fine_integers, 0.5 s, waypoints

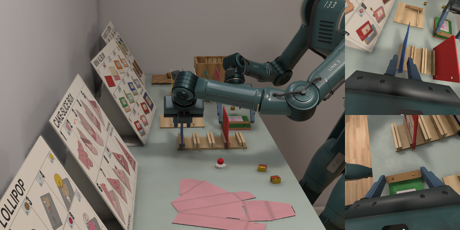R 385 -19 35, 3 64 -76, 100 -5 0, 93. L 571 159 83, 1 -70 -72, -100 1 -2, 26. Base. Camera 644 1780 597, -3 -96 -29, -100 3 -2
38487,-1911,3457,-18633,-17759,-6817,9347,57141,15940,8346,17590,-17886,7407,2601,0,0,0

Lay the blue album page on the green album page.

38471,-1931,3413,-18633,-17760,-6818,9000,57131,15957,8348,17591,-17886,7405,1,-15,-11,-1
